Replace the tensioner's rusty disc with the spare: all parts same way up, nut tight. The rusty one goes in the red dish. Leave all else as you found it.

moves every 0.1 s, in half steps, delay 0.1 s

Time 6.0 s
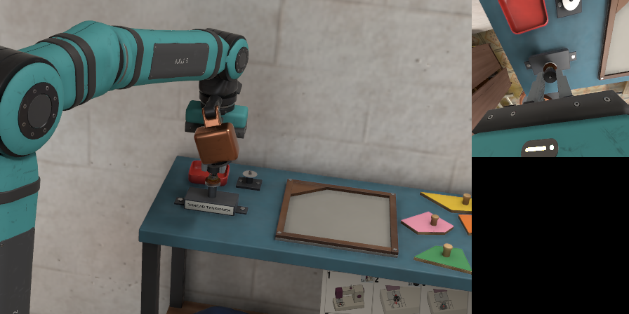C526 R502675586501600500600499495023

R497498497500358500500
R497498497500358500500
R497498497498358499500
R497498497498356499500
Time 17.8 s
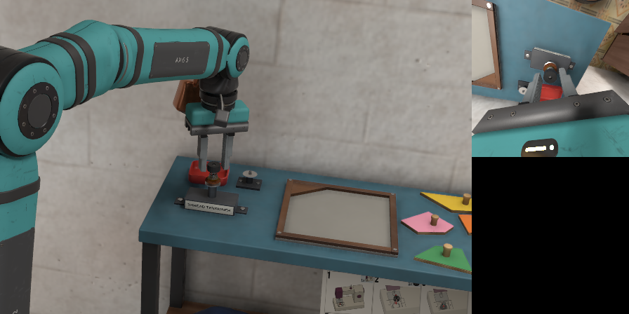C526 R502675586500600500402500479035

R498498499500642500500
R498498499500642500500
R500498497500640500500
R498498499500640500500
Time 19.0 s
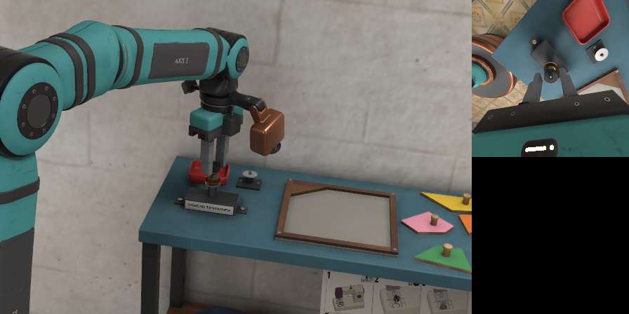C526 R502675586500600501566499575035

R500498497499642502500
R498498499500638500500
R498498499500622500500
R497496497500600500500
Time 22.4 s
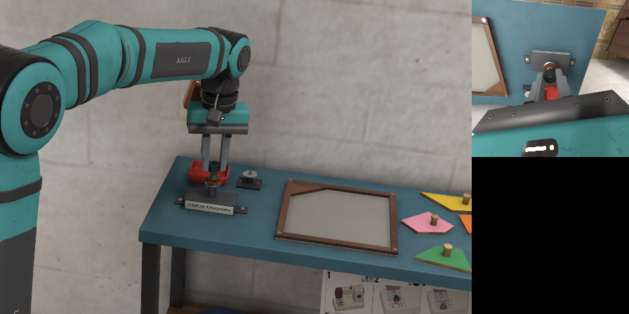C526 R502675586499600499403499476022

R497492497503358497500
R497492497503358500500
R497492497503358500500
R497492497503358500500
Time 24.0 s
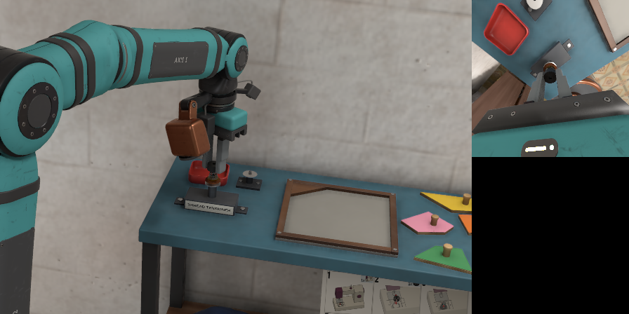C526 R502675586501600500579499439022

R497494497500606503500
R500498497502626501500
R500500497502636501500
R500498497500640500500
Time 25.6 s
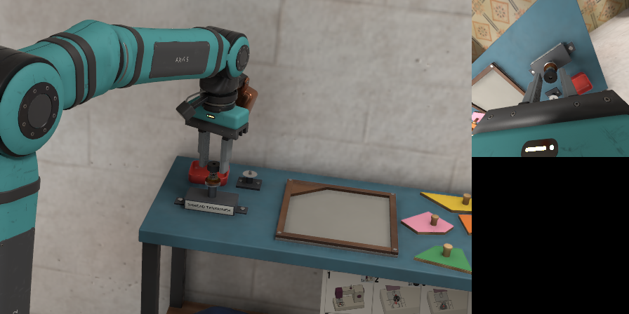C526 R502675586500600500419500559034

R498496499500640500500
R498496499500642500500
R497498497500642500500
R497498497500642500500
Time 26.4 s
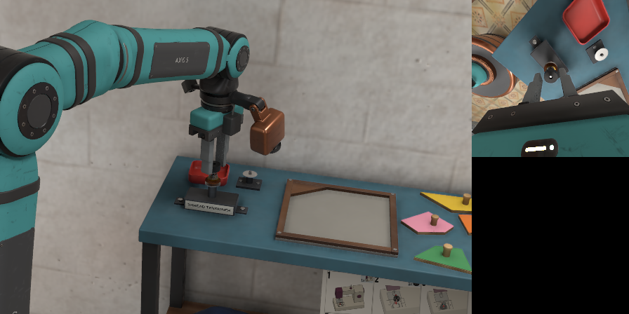C526 R502675586500600500558500581034

R498498499500642500500
R498498499500638500500
R498498499500622500500
R498496499500600500500
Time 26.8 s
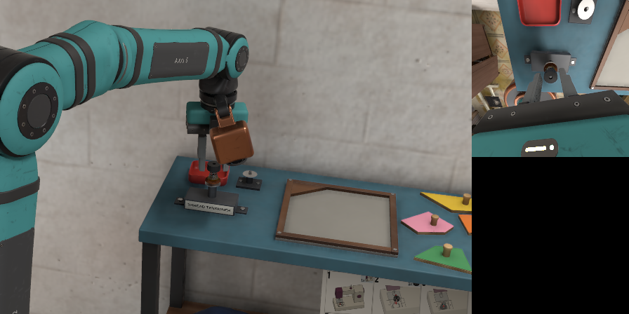C526 R502675586500600500600500502034

R500496497500564500500
hold
hold
R498498499500500500466
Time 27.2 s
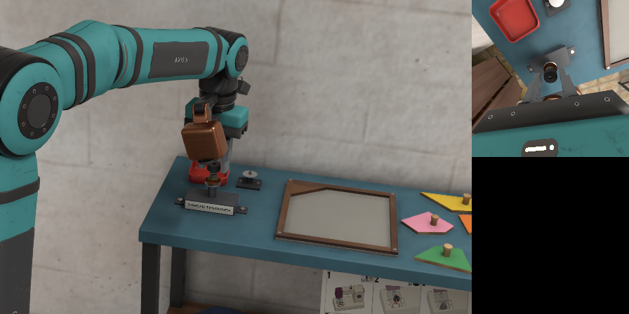C526 R502675586501600500594499466034

hold
hold
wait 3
R497498497500468500500
R497498497500432500500
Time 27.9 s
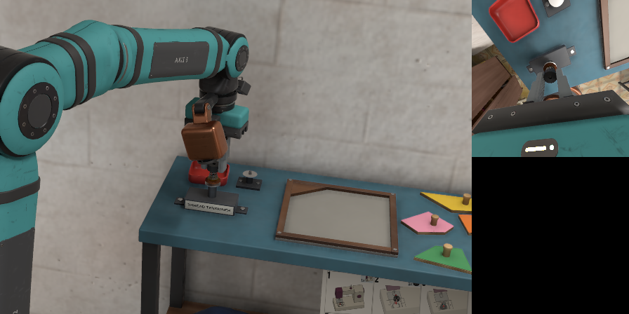C526 R502675586501600500594500466024

R497498497500394500500
R497496497500374500500
R497496497500362500500
R497496497500358500500
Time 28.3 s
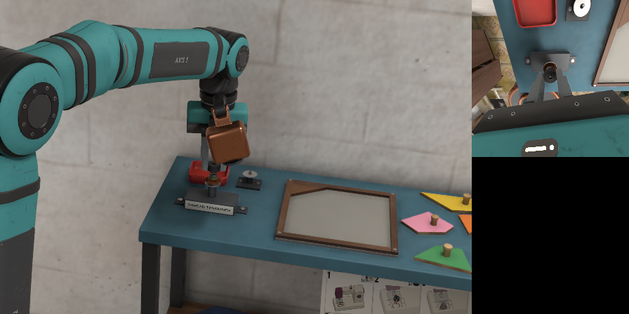C526 R502675586500600500599500515024

R497496497500358500500
R497496497500358500500
R497496497500358500500
R497496497500356500500
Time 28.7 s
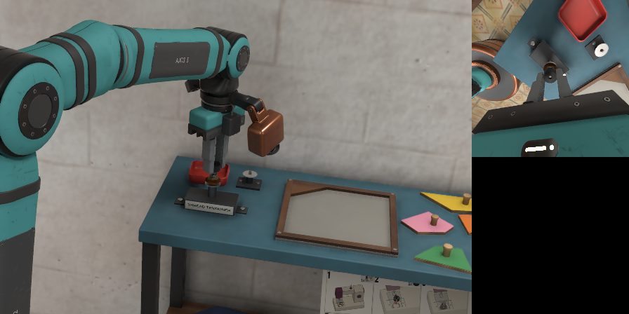C526 R502675586500600500556500583024

R497496497498356499500
R497496497498356499500
R497496497500358500500
R497496497500358500500
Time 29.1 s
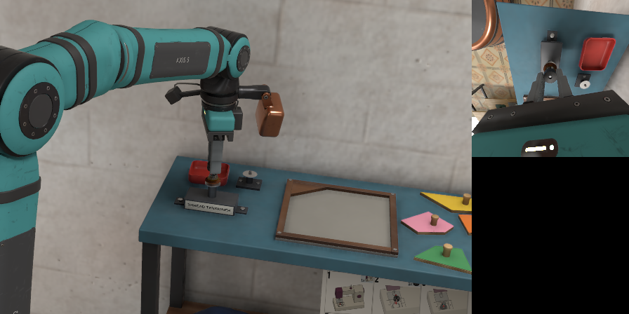C526 R502675586500600500476500597024

R495496496501358498500
R495494496501356498500
R495494496501356498500
R495494496501358498500
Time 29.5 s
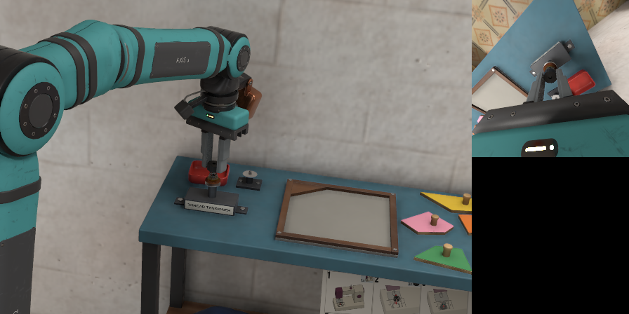C526 R502675586500600500412500548024

R498494496501358498500
R498494496501358498500
R498494496501356498500
R498494496501358498500
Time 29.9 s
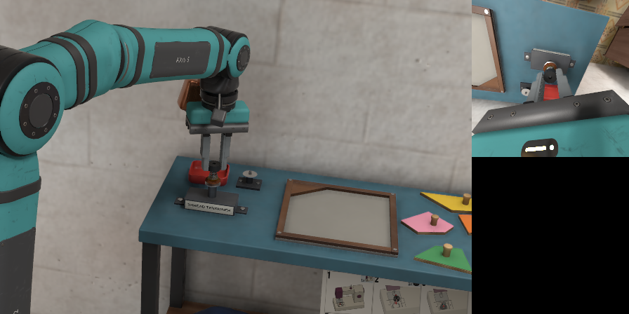C526 R502675586500600500406500467024

R498494496501358498500
R498494496501358498500
R498494496501358498500
R498494496501358498500
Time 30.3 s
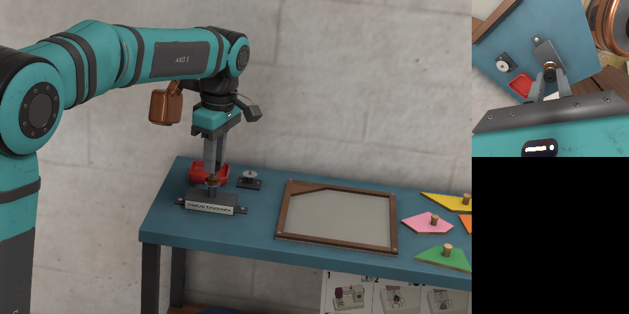C526 R502675586500600500462500408024

R498492496501358498500
R497492497500362500500
R497492497500378500500
R497492497500400500500
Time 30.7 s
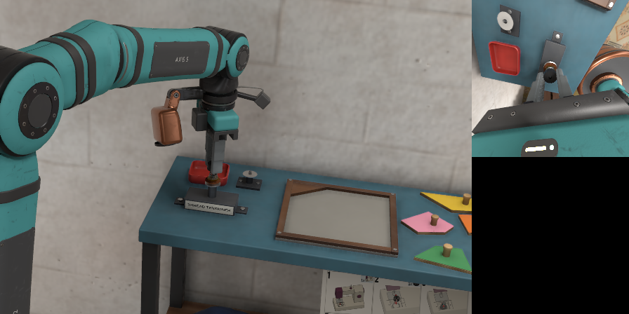C526 R502675586500600500543500410024

R498492499500438500500
R498492499500470500500
hold
hold
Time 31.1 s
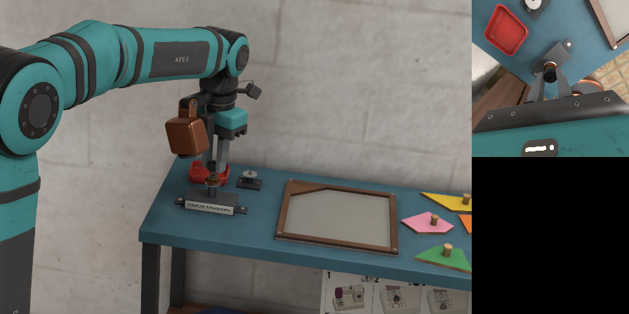C526 R502674586500600500578500438024

hold
R497492497502532501511
R498492499502566501500
R500496497500604500500
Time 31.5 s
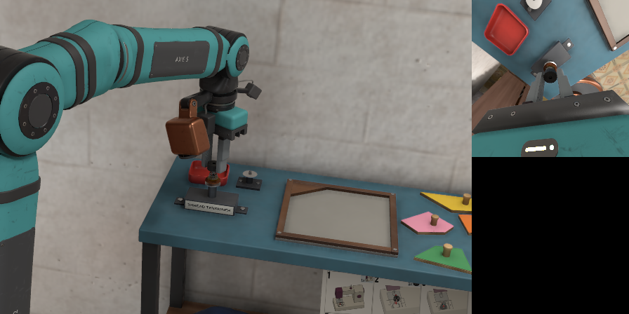C526 R502674586500600500577500436035

R500500497500626500500
R498500499500636500500
R497498497500640500500
R498498499500642500500
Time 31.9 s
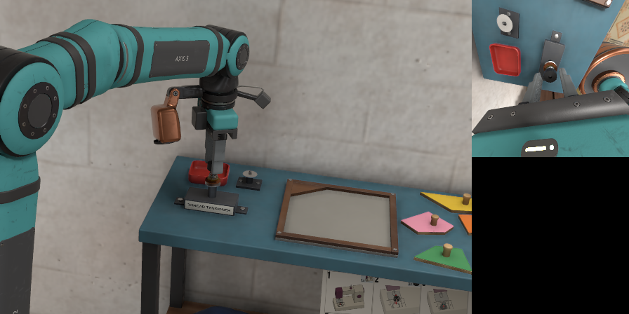C526 R502674586500600500520500402035

R500498497500642500500
R500498497503642500500
R498498496503640500500
R497498497501640498500
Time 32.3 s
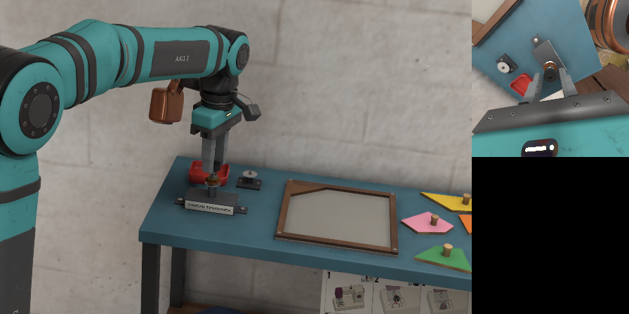C526 R502674586500600499441500419035

R498498499500642500500
R498498499500642500500
R498498499500642500500
R497498497501640498500
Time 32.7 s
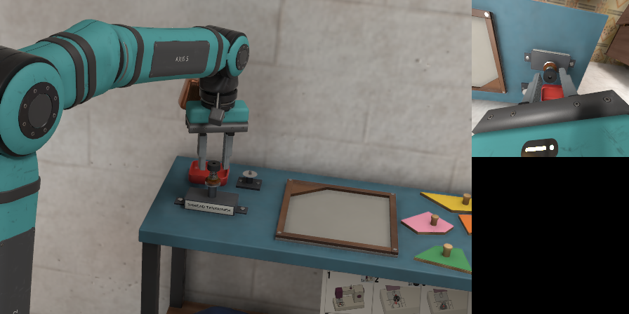C526 R502674586500600500401500490035

R498498499501640498500
R500498497501640498500
R500496497500642500500
R497498497500642500500
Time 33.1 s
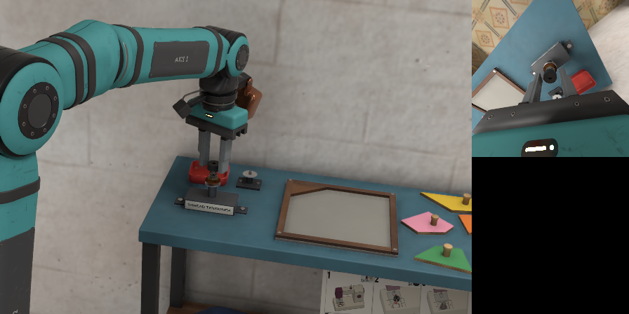C526 R502674586500600500425500567035

R497498497500642500500
R498498499500640500500
R498498499500640500500
R498498499500640500500
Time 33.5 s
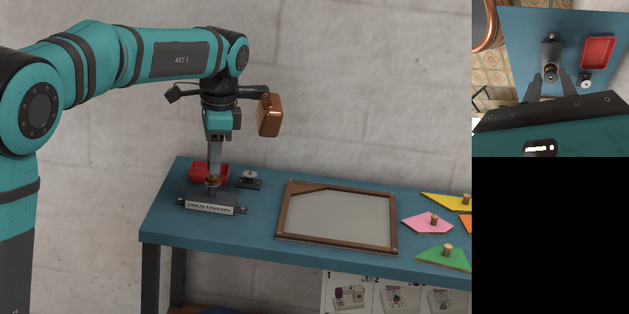C526 R502674586500600500500500600035

R498498499500642500500
R500496497500642500500
R500496497500642500500
R500498497500640500500
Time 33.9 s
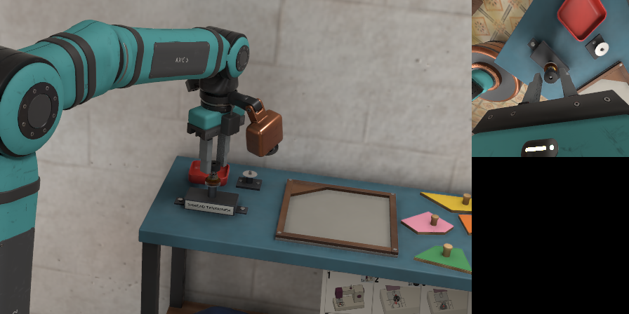C526 R502675586500600500574500567035

R497498497500638500500
R498498499500622500500
R498498499500600500500
R498498499500562500500
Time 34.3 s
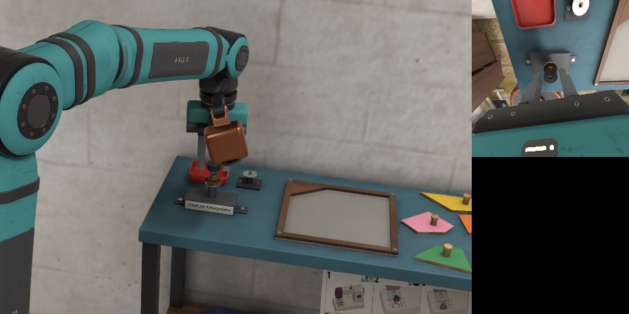C526 R502675586500600500600500493035

R498498499500530500500
hold
R500496497500502500465
hold
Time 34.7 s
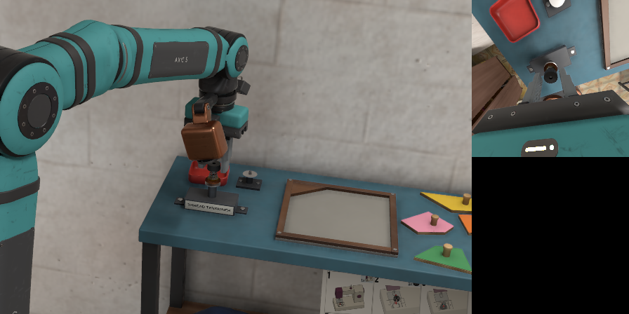C526 R502675586501600500594500466035

hold
hold
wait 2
R497496497500466500500
R497496497500432500500
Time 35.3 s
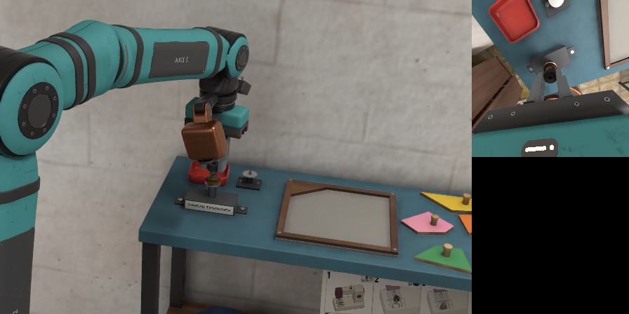C526 R502675586500600500594500466023

R497496497500394500500
R497496497500376500500
R497496497500364500500
R497496497500358500500
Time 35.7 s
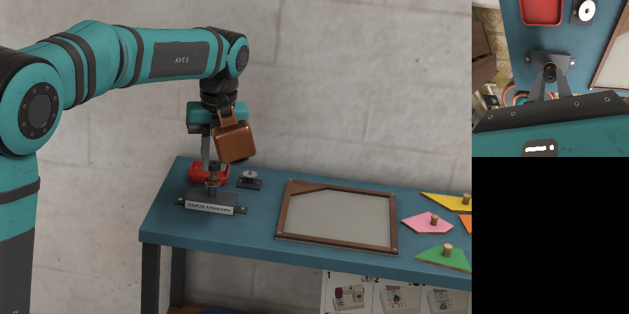C526 R502675586500600500597500525023

R497496497500358500500
R497496497500358500500
R497496497500358500500
R497496497500358500500
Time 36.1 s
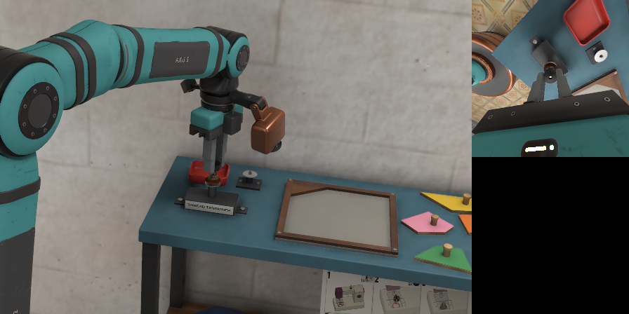C526 R502674586500600500547500588023

R497496497500358500500
R497496497500358500500
R497496497500358500500
R497496497500358500500
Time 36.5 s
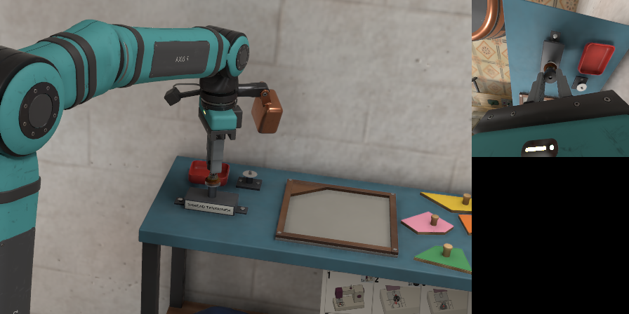C526 R502674586500600500466500594023

R497496497502358501500
R497496497502358501500
R497496497502358501500
R497496497500358500500
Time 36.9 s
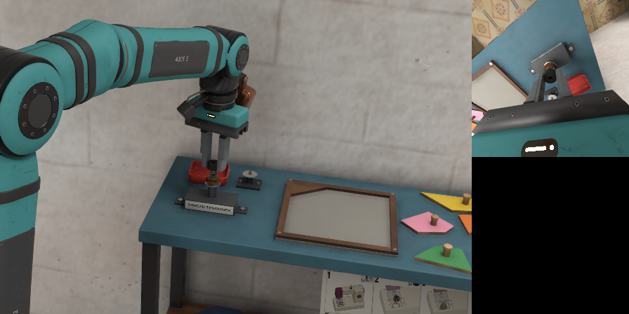C526 R502674586500600500407500537023

R498496499500358500500
R497496497500360500500
R498498499499360502500
R498498496500360500500
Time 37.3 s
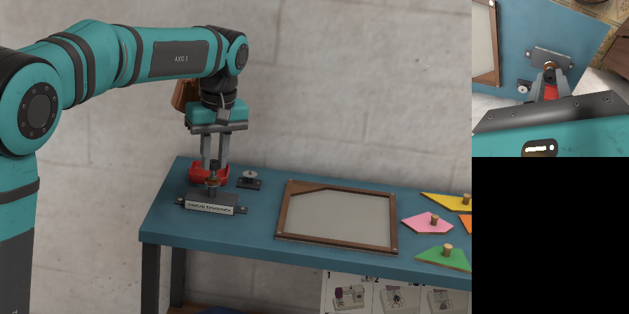C526 R502674586501600500410501456023

R498498499499358502500
R500496497500358500500
R498496499500358500500
R498496499500360500500
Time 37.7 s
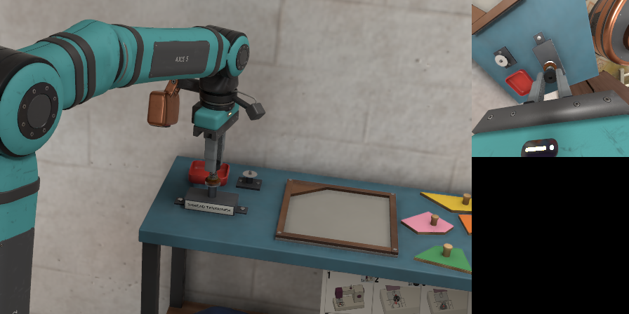C526 R502674586500600500472500404023

R497496497498360499500
R498496499498362499500
R498496499498376499500
R498496499500400500500
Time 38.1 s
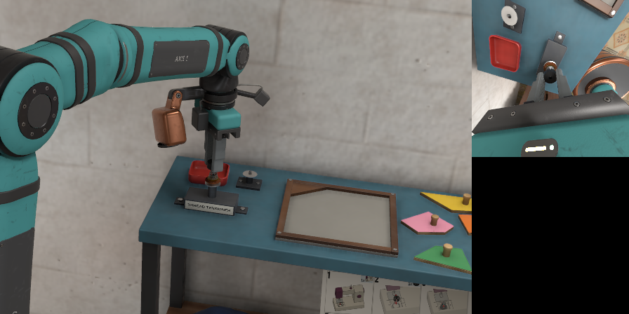C526 R502674586500600500552500414023

R500498497500438500500
R500498497501470498500
hold
hold
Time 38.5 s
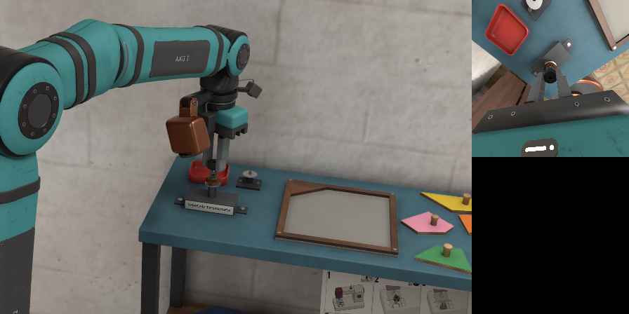C526 R502674586500600500579500438023

R497496497500500500500
hold
R497488497
R497480497
R495466496
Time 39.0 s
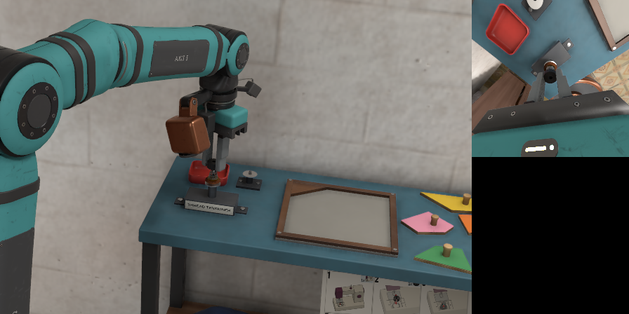C526 R502673586500600500579500439023

R488464493500504500500
R469484482500510500500
R444516467500518500500
R423556454500526500500
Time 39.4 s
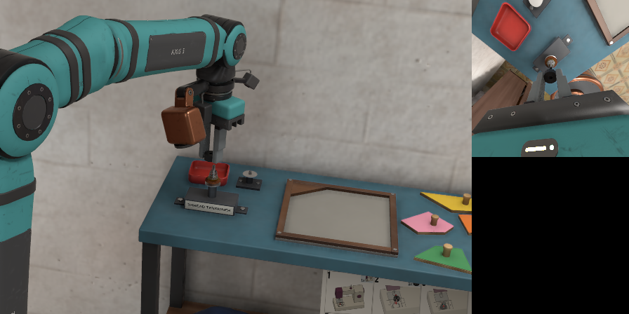C526 R499669584500600500577500436023

R414584450500528500500
R428602458500524500500
R451604472502516501500
R476588485
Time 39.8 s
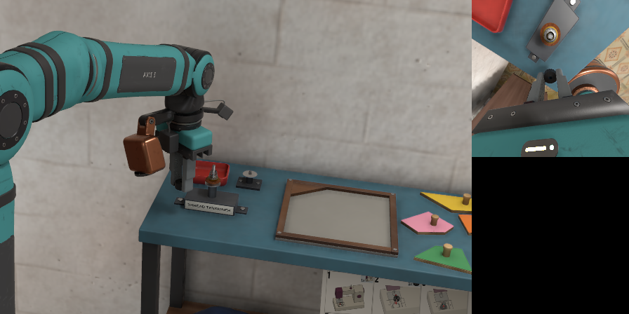C526 R486684577501600500566499425023

R490566494
R497540497
R498522499500500500500
R498510499
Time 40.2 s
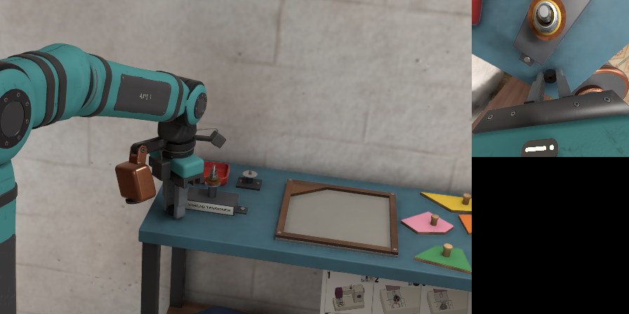C526 R484695576500600500565500424023

hold
hold
R498500499500500500512
R498496499
R498492499
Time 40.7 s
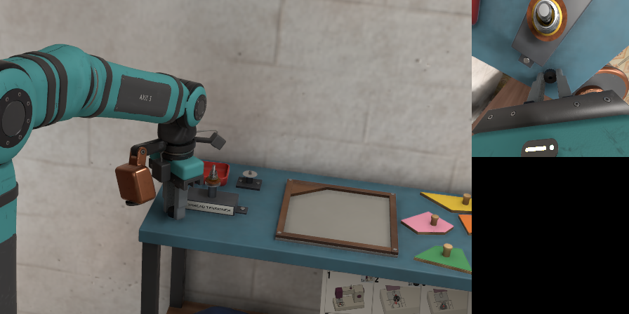C526 R484696576500600500565500424029

R500482497
R501458498
R509432502
R528406516
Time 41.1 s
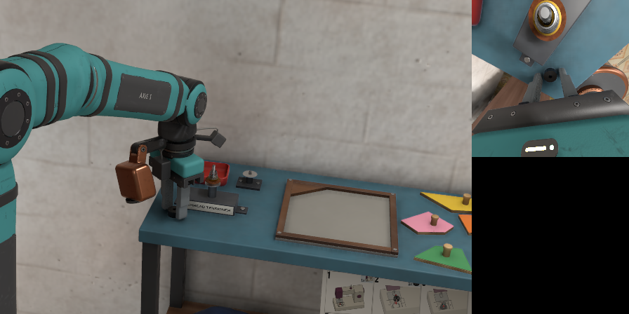C526 R484694576500600500565500424035

R552394528500500500497
R575394542
R585408545
R570446538
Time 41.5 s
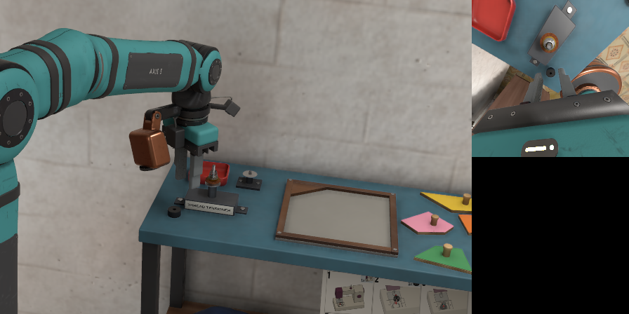C526 R490680579500600500565500424032

R549486525
R522528511
R509550502
R501552498
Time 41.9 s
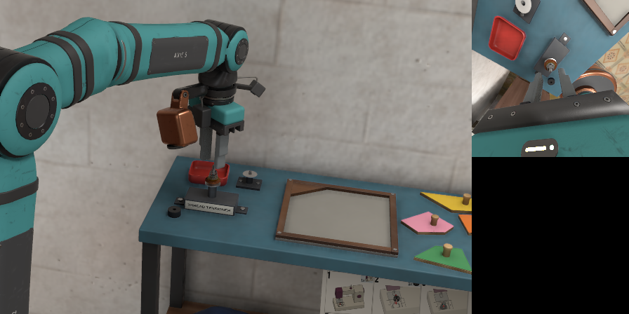C526 R502672586500600500565500424032

R498540499
R498520499
R498510499
hold
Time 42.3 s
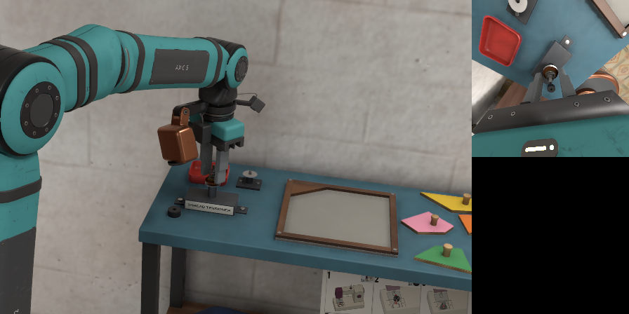C526 R502680586500600500565500424032

hold
hold
hold
R500496497500500500468
hold
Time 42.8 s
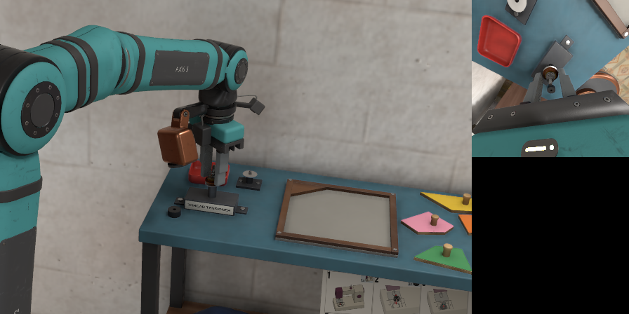C526 R502681586500600500565500424032

hold
hold
R497494497
R497490497
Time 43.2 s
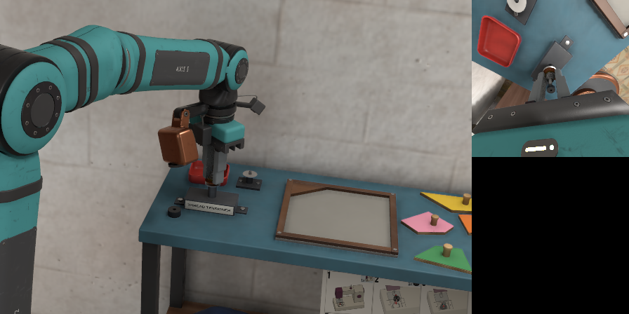C526 R502681586500600500565500424019

R497476497
R498456499
R500440497
R498434496
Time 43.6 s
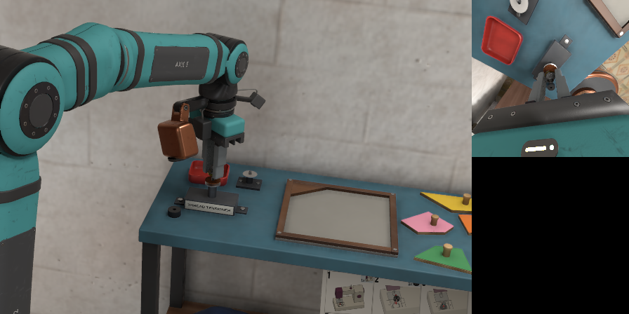C526 R502678586500600500565500424019

R497448487
R495474472
R493510450
R490542424
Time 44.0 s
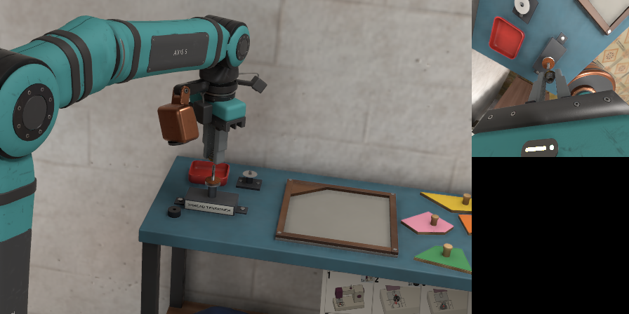C526 R502669583500600500565500424019

R487568416
R489582423
R491586445
R494586469
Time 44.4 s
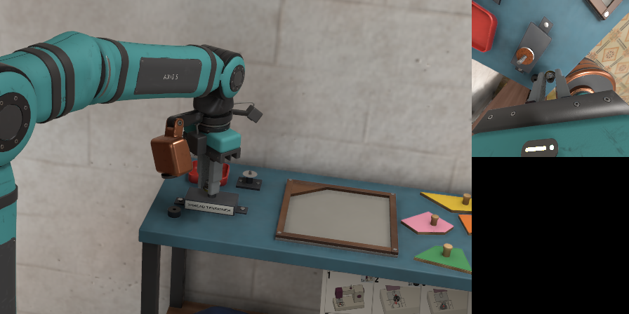C526 R500681571500600500565500424019

R496574486
R498558493
R500536497
R498522496
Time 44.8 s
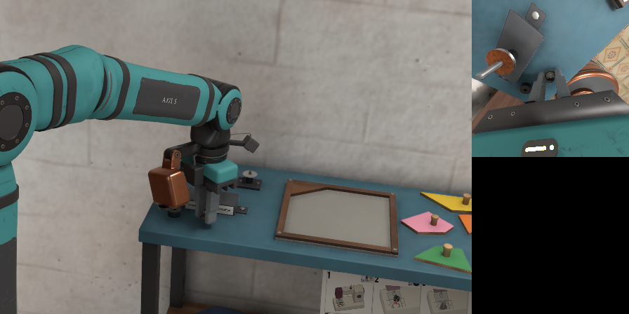C526 R500693568500600500565500424019

R498510499
R498506499
hold
hold
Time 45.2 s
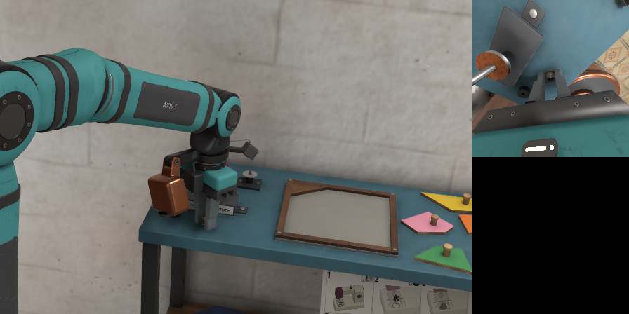C526 R500696568500600500565500424019

hold
R498498499500500500511
R498496499
R498492499
R498484499
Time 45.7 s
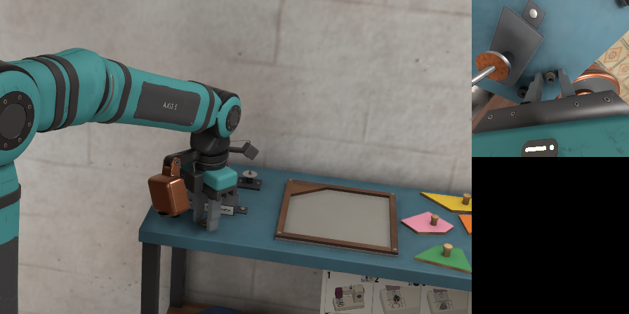C526 R500696568500600500565500424030

R500464497
R500442500500500500511
R501416514501502498500
R503402534
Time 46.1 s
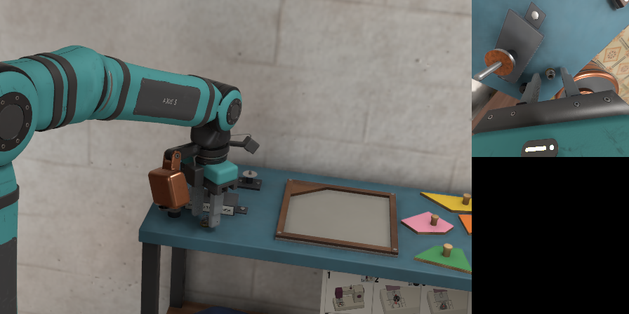C526 R500691568500600500565500424041

R507398560500504500500
R509404580500506500500
R509430580
R507462566500506500500
